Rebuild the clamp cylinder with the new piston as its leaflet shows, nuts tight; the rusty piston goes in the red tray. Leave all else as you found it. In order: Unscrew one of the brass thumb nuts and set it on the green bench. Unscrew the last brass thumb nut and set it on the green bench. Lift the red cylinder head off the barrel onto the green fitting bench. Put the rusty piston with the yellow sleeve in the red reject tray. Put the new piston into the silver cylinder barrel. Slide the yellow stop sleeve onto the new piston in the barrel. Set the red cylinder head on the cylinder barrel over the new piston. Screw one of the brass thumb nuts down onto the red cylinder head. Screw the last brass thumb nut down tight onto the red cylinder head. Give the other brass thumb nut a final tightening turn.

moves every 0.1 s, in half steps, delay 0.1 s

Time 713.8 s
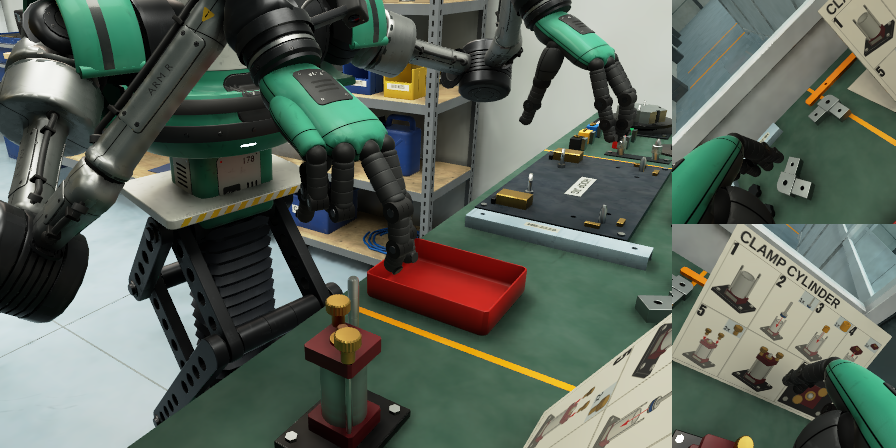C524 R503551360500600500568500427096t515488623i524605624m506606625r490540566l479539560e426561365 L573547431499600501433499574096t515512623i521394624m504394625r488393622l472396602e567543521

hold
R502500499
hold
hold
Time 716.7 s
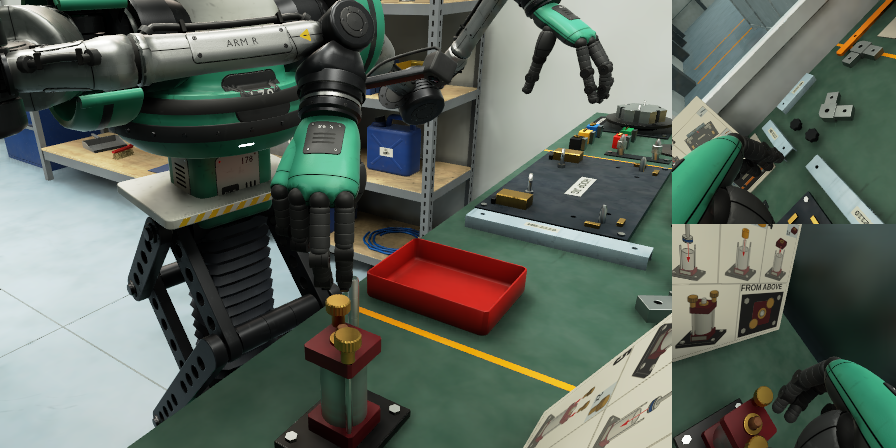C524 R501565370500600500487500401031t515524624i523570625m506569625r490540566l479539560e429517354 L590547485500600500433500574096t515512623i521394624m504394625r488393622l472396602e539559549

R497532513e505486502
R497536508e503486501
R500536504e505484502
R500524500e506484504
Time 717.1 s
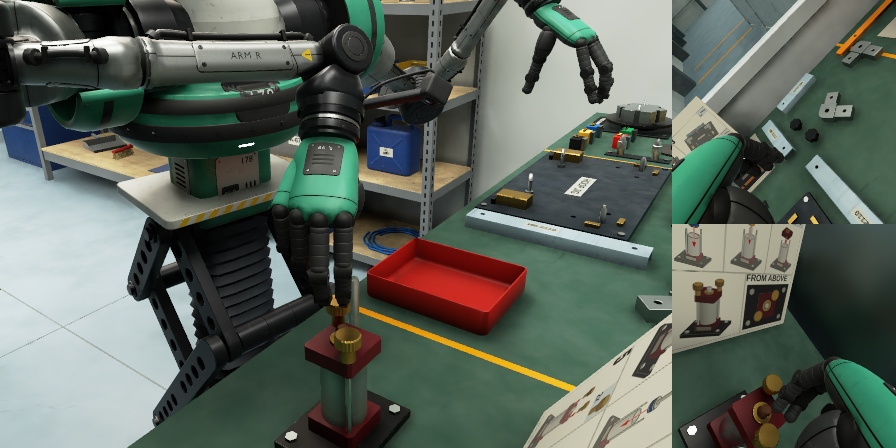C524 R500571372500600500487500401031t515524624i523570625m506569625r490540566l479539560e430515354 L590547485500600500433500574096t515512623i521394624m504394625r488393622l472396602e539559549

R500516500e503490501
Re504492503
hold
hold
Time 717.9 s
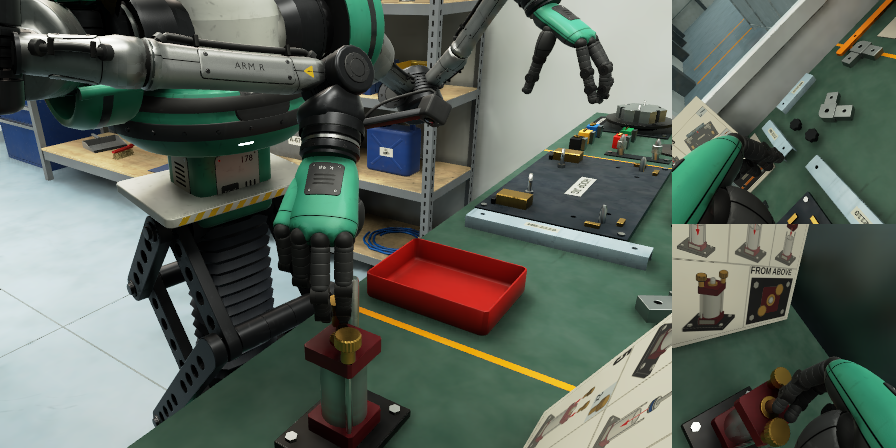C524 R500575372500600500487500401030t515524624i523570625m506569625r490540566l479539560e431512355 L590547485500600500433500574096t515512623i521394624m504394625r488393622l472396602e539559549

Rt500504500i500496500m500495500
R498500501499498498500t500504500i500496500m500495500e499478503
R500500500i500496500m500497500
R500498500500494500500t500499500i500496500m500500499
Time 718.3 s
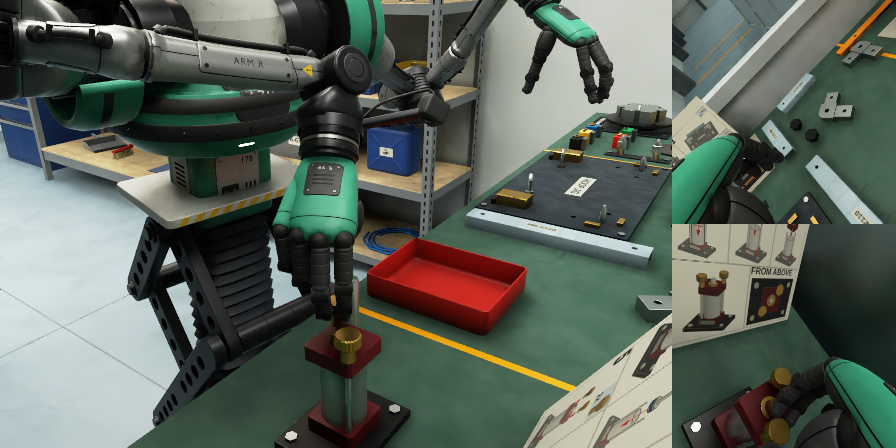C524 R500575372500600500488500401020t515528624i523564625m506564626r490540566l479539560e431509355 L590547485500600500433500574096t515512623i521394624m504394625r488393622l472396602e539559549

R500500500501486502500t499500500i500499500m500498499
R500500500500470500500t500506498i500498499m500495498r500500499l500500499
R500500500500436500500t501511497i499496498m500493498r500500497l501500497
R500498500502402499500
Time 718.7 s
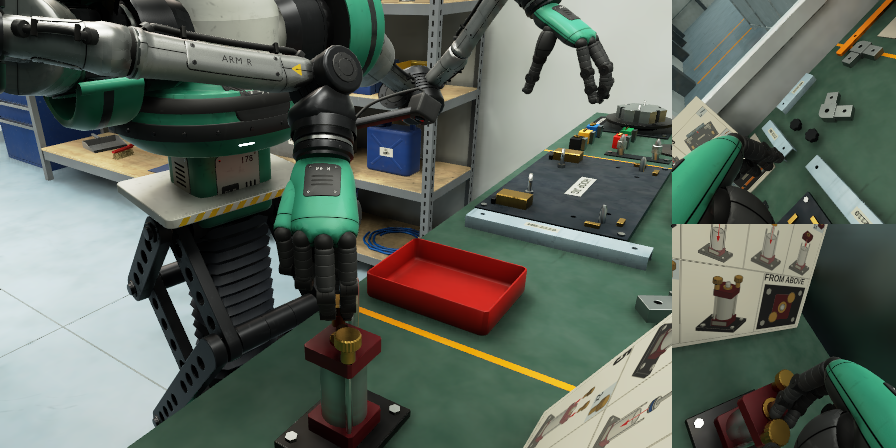C524 R500575372500600500503500400019t515529624i524563625m506563625r490540566l478539559e429508355 L590547485500600500433500574096t515512623i521394624m504394625r488393622l472396602e539559549

R500498500501384497500t500509498i499496499r500500497l501501497
R498498501499380498500t500511498i500495499m500494498r500500497
R500498500499386498500t500512497r500500497l500500498
R500498500500392500500t499513496i499494498m500493497r500500497l500500498e411514518 Le502500499
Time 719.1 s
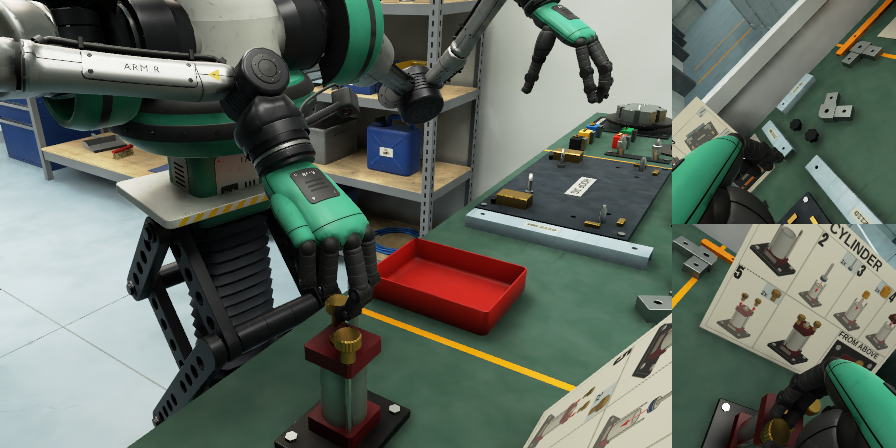C524 R500575372499600500573501432018t516530624i524563625m506562625r490540562l479540555e407511354 L589547485500600500433500574096t515512623i521394624m504394625r488393622l472396602e539559549

R500498500502398499500r500500497l500500498
R499498498501404497500l500501498 L500500500
R499498498501410497500r500501498l500501498
R499498498502412499500
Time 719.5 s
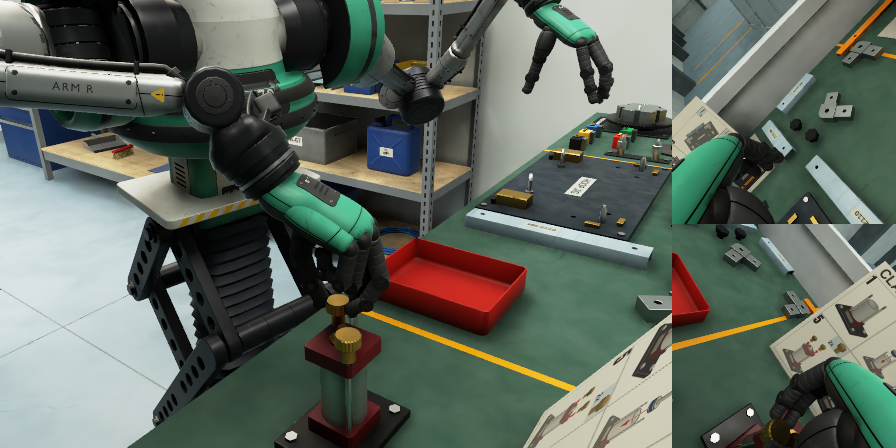C524 R500575372499600500600501494017t516530624i523562625m506562625r490540558l479540553e394513357 L590547485500600500433500574096t515512623i521394624m504394625r488393622l472396602e539559549

R501498497502412499500
R501498497502406499500m500492497r499501499l500501499e538520487
R502498499500396500500
R502498499501384502500
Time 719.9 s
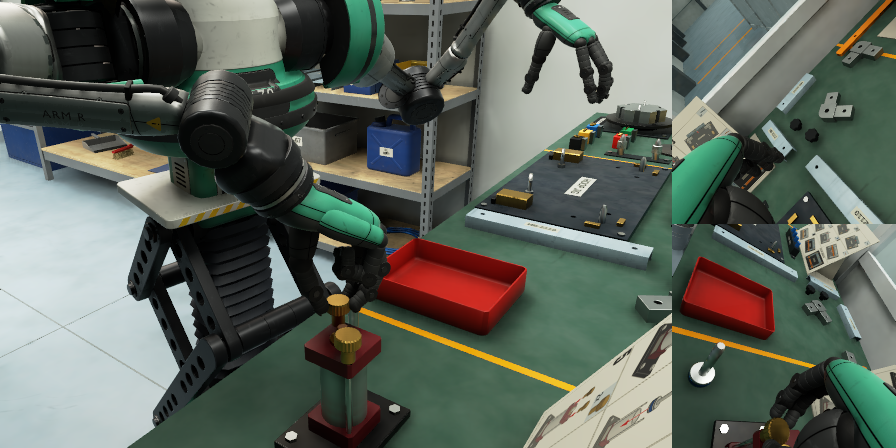C524 R500575372500600499584501555017t517530624i524563625m506562625r490541557l478542551e397516356 L590547485500600500433500574096t515512623i521394624m504394625r488393622l472396602e539559549

R502498499503378501500t498512497r500501499
R502498499503378501500
R501498502501378502500e611506498
R501498502501378502500e613492506
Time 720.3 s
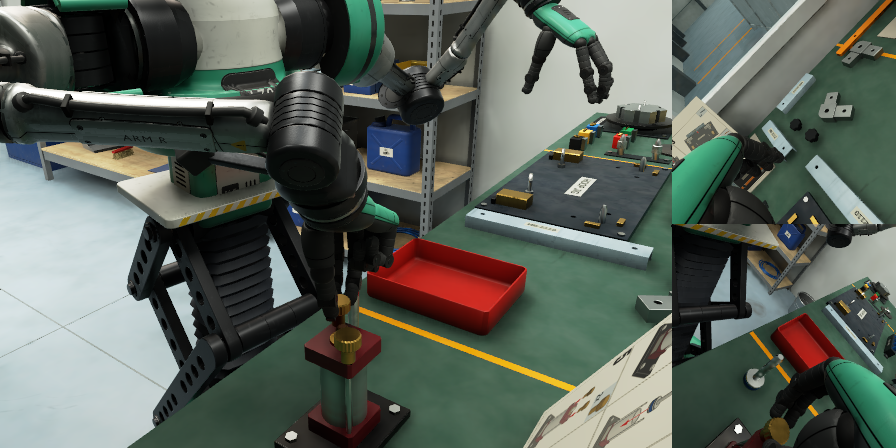C524 R500575372501600500517500599017t517531624i524563625m506563625r490542556l478542551e414520353 L590547485500600500433500574096t515512623i521394624m504394625r488393622l472396602e539559549

R501498502499378503500
R501498502499378503500e597490519
R501498502499378503500t497512497r500501500e588476523
R501498502499378503500e574448528
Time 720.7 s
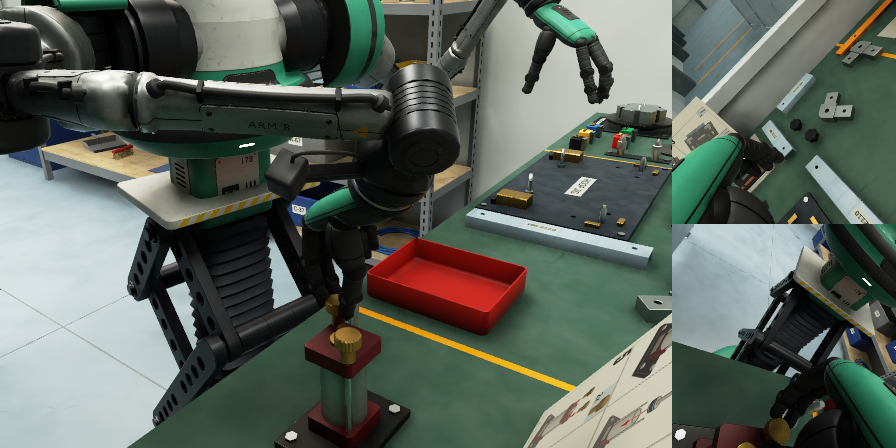C524 R500575372502600500437501578017t517530624i524563625m506563625r490542556l478542551e434519355 L590547485500600500433500574096t515512623i521394624m504394625r488393622l472396602e539559549

R501498502497378504500e562438530
R501498502497396504500
R501498502499438503500e520476513
hold
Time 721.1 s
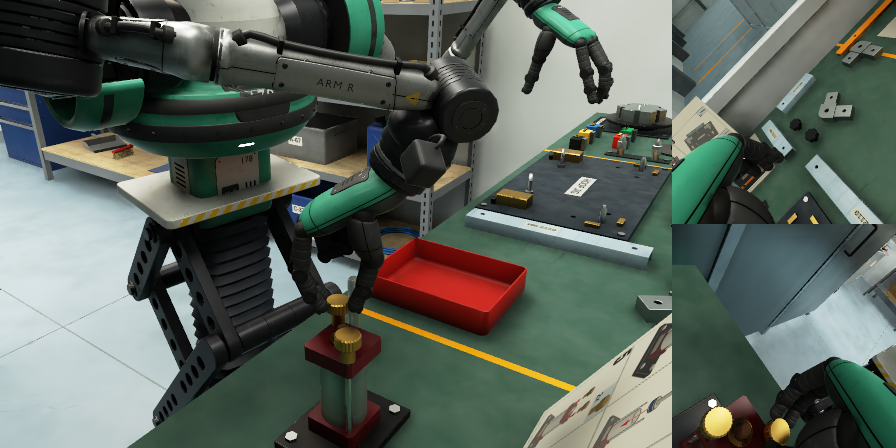C524 R500575372501600500401501514017t516530624i524563625m506563625r490543556l478542551e446509359 L590547485500600500433500574096t515512623i521394624m504394625r488393622l472396602e539559549

hold
Rt498511497i500495499
Rt497508497i500497499m500494497
hold
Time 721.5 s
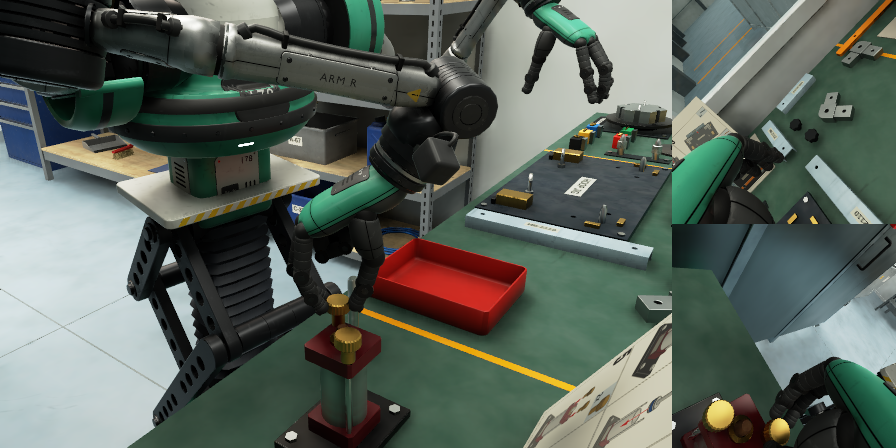C524 R500575372500600500400500510018t515530624i524563625m506563625r490543556l478542551e447508360 L590547485500600500433500574096t515512623i521394624m504394625r488393622l472396602e539559549

R501498502t497509497i499496499m500493497
R502496504t498511497
Rt499512497i499495499m499492497
Rm499491497
hold
Rt499512496i499494498
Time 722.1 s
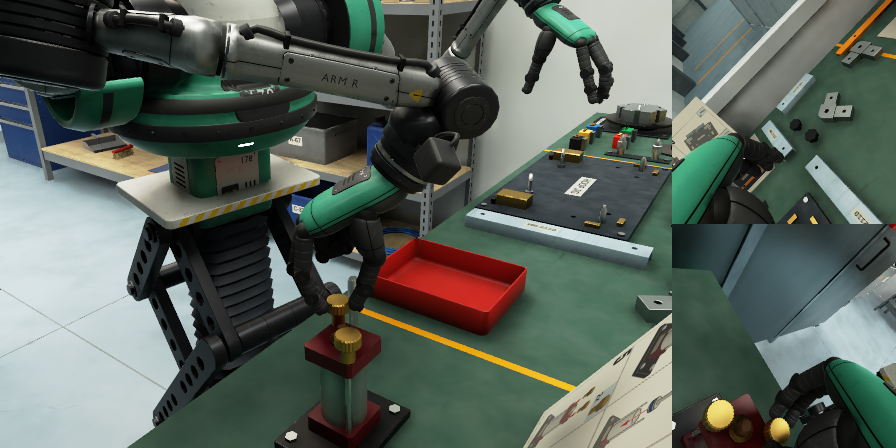C524 R500575372500600500400500510017t515530624i524563625m506563625r490543556l478542551e447508360 L590547485500600500433500574096t515512623i521394624m504394625r488393622l472396602e539559549

R501498502m500491496
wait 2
R501498502
Rt499512497i499495499
R501498502500502500500t499506499i499498500m500496499
R502496504500506500500t500499500i500501500m500500501
R502496504500516500500m500501500
R502494504500530500500t500498499i500501499m500501499
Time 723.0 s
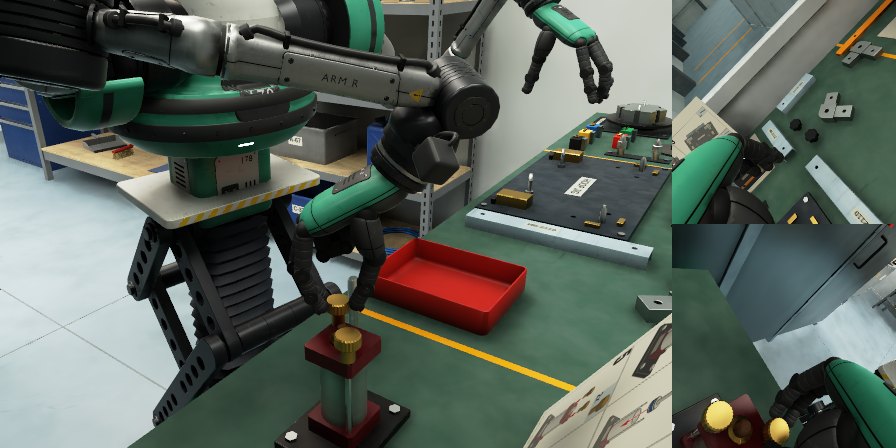C524 R500575372500600500401500513020t515529624i524564625m506564626r490543556l478542551e447508360 L590547485500600500433500574096t515512623i521394624m504394625r488393622l472396602e539559549

R500496500500556500500t500498500i500501500m500502499
R500498500500588500500t500497500i500502500m500503500e471506487
R499500498500610500500t500496500i499504500m500505500r500498504l500500502
R499498498500618500500t500497500r500499503l501498505e437508478
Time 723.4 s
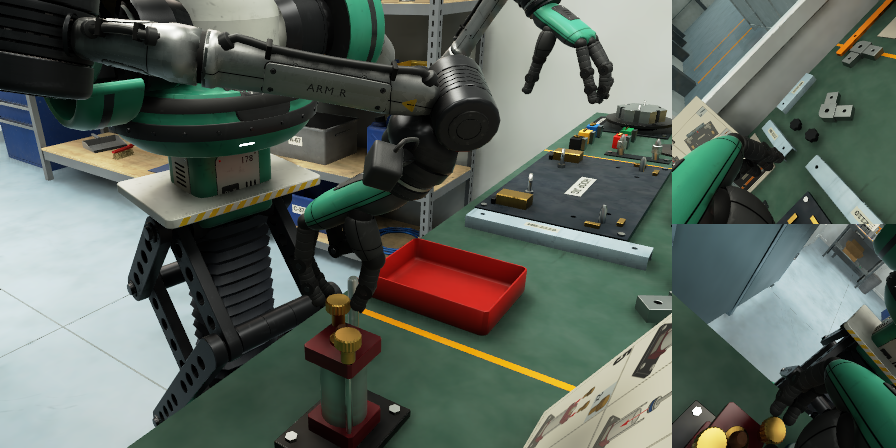C524 R501574372500600500417500556025t515526624i524567625m506567626r490543556l478542551e444510359 L590547485500600500433500574096t515512623i521394624m504394625r488393622l472396602e539559549

R497500499502620499500r500497504l500499503e419508476
R497498499502620499500r500499505l501498505
R497498499502620499500e398498484
R499498498502618499500r500501503
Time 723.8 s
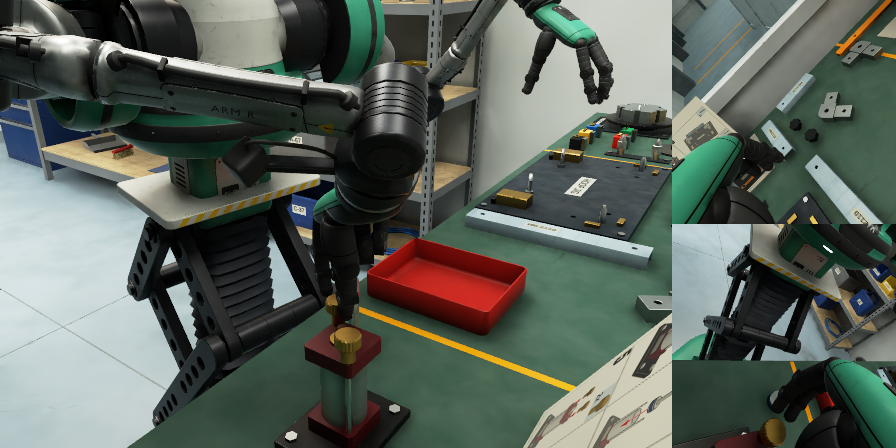C524 R500574372499600499485500599031t515524624i524570625m506570625r490540563l479539557e430511355 L590547485500600500433500574096t515512623i521394624m504394625r488393622l472396602e539560549

R499500498501618497500r500500502l500500502e391490501 Le498500501
R498500501501618497500r500500502
R498498501501614497500
R499498503501604497500e424480518
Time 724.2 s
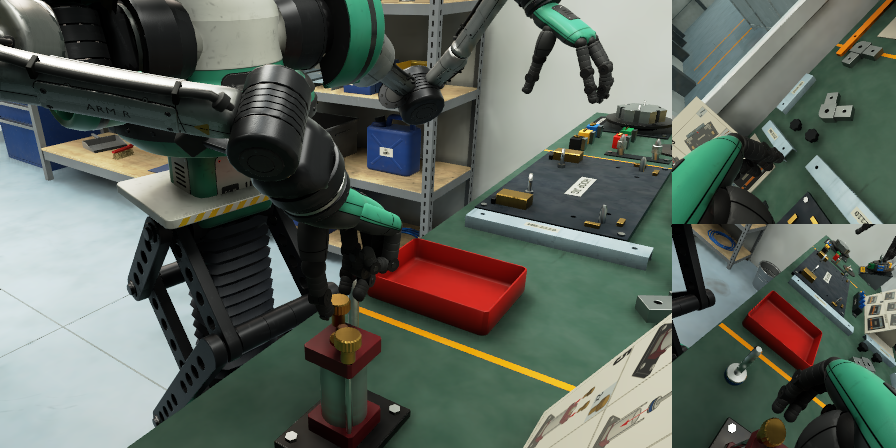C524 R500574372499600500562501578031t515524624i524570625m506570625r490540566l479539559e409509354 L590547485500600500433500574096t515512623i521394624m504394625r488393622l472396602e539559549

R501498502499596498500e445458521
R501498502499586498500
R499498503500578500500
R497500504500574500500e483494506
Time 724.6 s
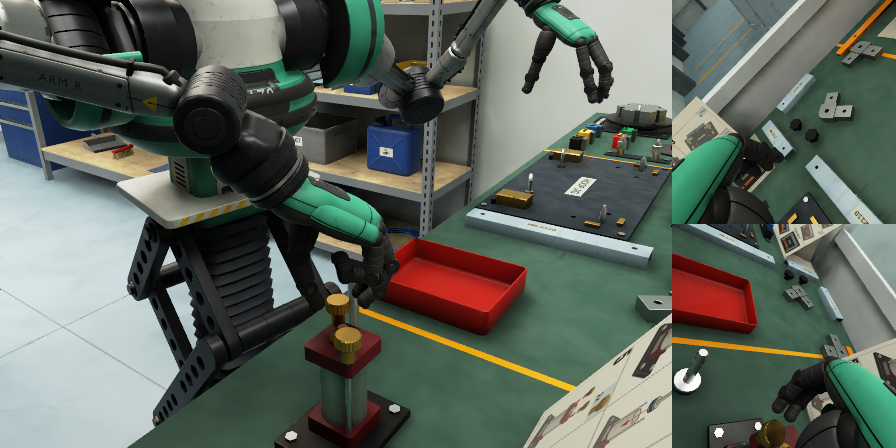C524 R500574372500600500597500525031t515524624i524570625m506570625r490540566l479539560e397503358 L590547485500600500433500574096t515512623i521394624m504394625r488393622l472396602e539559549

R499500503500576500500e492522497
R500500500500582500500e502536490
R501500497500588500500e524538486
R502500499500602500500e553530480
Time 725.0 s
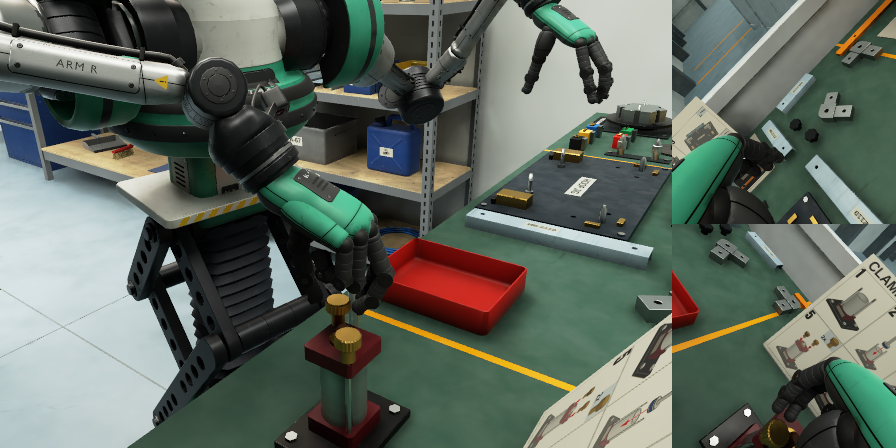C524 R500574372499600500596501471031t515524624i524570625m506570625r490540566l479539560e396505358 L589547485500600500433500574096t515512623i521394624m504394625r488393622l472396602e539559549

R503498501500612500500
R501500502498618501500
R501500502498620501500e630474496
R501500502499620503500e633472507
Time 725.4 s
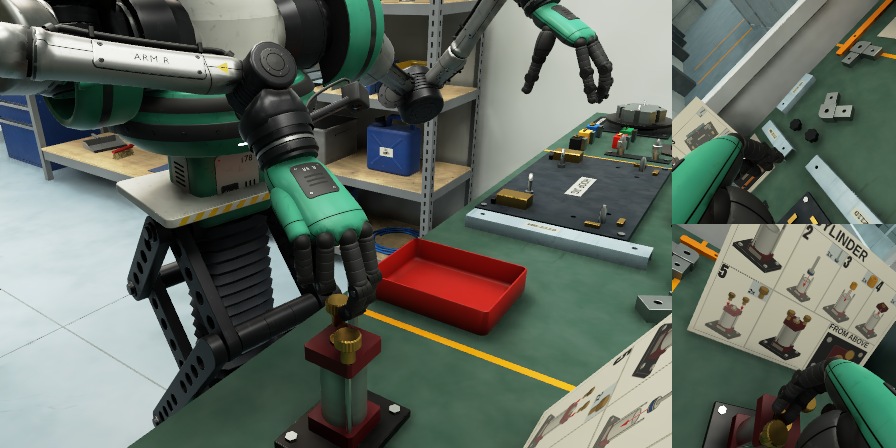C524 R500574372501600501549500413031t515524624i524570625m506570625r490540566l479539560e410508354 L589547485500600500433500574096t515512623i521394624m504394625r488393622l472396602e539559549

R500500500499620503500
R499500503502620504500e614474528
R499504503502620504500e603448540
R499502503500620504500e589438547
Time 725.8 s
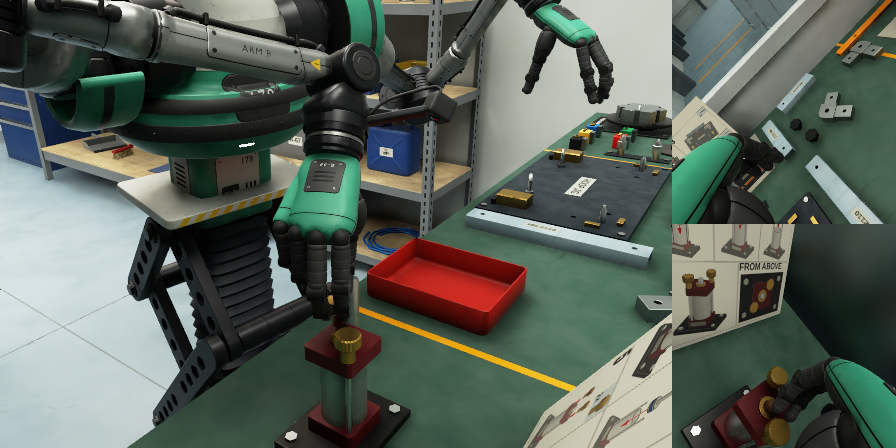C524 R501574372502600500469501405031t515524624i524570625m506570625r490540566l479539560e433504357 L590547485500600500433500574096t515512623i521394624m504394625r488393622l472396602e539559549

R499500503502610504500e567460540
R499500503502570504500
hold
hold
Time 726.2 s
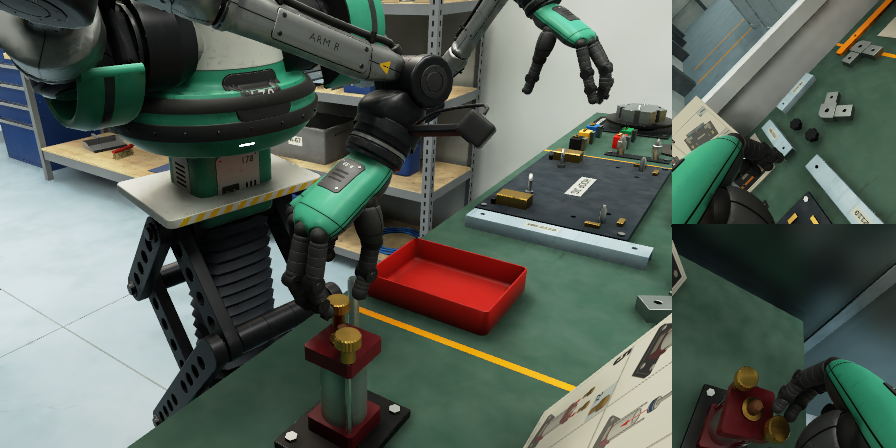C524 R501575372500600499420500441031t515524624i524570625m506570625r490540566l479539560e447496364 L590547485500600500433500574096t515512623i521394624m504394625r488393622l472396602e539559549

hold
R500500500500500500500
hold
Rt500502500i500497500m500496500
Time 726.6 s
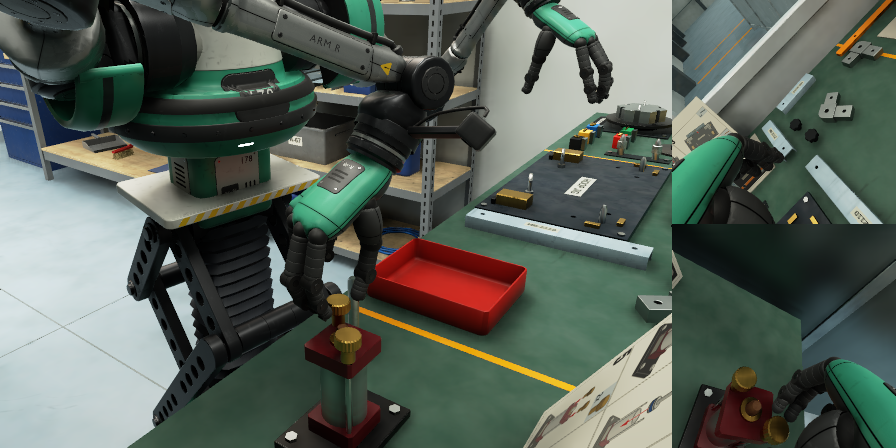C524 R500575372500600500419500441031t515524624i524570625m506570625r490540566l479539560e447496364 L590547485500600500433500574096t515512623i521394624m504394625r488393622l472396602e539559549

Rt500504500i500496500m500495500
R498498501500498500500i500496500m500495500
Rt500503500i500496500m500495500
Rt500503500i500496500m500500499
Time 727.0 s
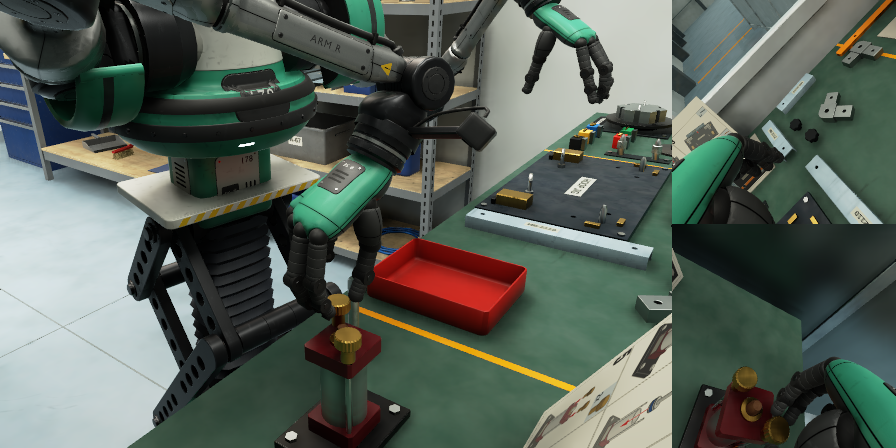C524 R500575372500600500420500440023t515528624i524566625m506566626r490540566l479539560e447496364 L590547485500600500433500574096t515512623i521394624m504394625r488393622l472396602e539559549

R501500502500498500500i500501500m500501499
R503500501500494500500t500503501i500501500
R502500499500484500500t500503500
R500500500500466500500t500504500
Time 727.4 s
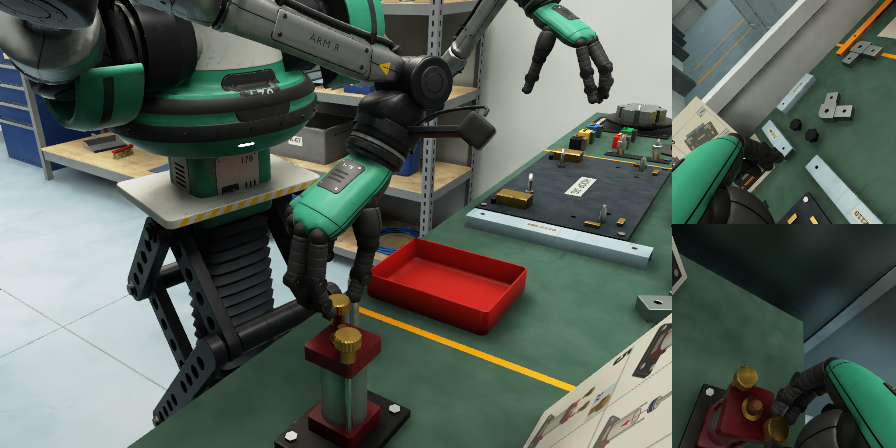C524 R501575372500600500422500438021t515530625i524567626m506566625r490540566l479539560e447496364 L590547485500600500433500574096t515512623i521394624m504394625r488393622l472396602e539559549

R498500501500432500500t500501500i500499500e471478496
R497498499500402500500t500505498i499496499m500498499r500500499l500500499
R499498498499384498500t500509497i499494498m500495498r500500497l500500497e430476486
R500498500499380498500t500512496i499494498l501500497
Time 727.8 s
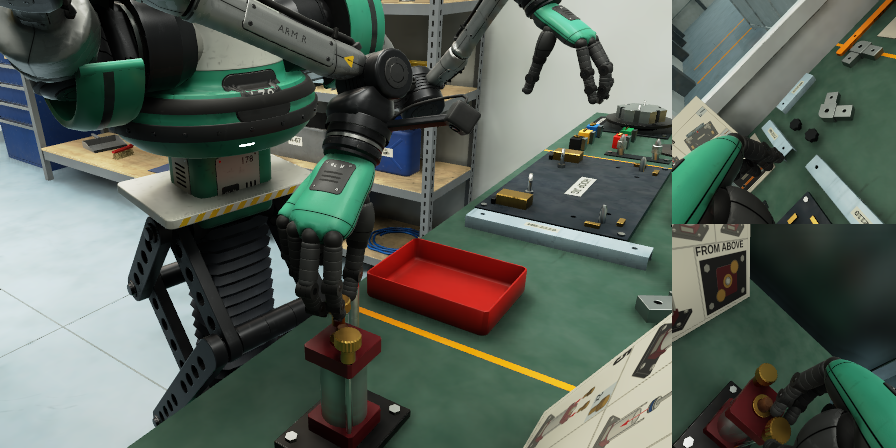C524 R501575372500600500463500407019t516531624i524565625m506566625r490540565l478539559e442492363 L590547485500600500433500574096t515512623i521394624m504394625r488393622l472396602e539559549

R499498498499380498500t499511497i500496499m500495499r500500497e397490482
R499498498499382498500r500500497l501501498
R499498498500380500500l501501498e369540478
R499498498500382500500t499512497r500500497l500500498e362572479
